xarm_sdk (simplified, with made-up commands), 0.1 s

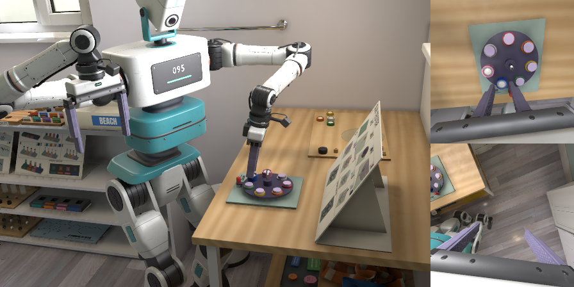R 262 -359 304, 0 0 -100, 0 -100 0, 128. L 353 99 59, -15 -10 -98, 55 -83 0, 41. Base. Camera 1286 -889 748, -68 61 -40, 69 72 -7
right.set_servo_cartesian([261.8, -358.5, 304.1, 180.0, 0.0, 0.0])
right.set_gripper_position(850)
left.set_servo_cartesian([353.2, 99.1, 58.8, 179.9, 10.4, 33.5])
left.set_gripper_position(271)
base.move(0.0, 0.0, 0.0)

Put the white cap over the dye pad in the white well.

right.set_servo_cartesian([261.7, -358.6, 304.1, 180.0, 0.0, 0.0])
left.set_servo_cartesian([349.4, 116.1, 80.8, 180.3, 10.0, 34.6])
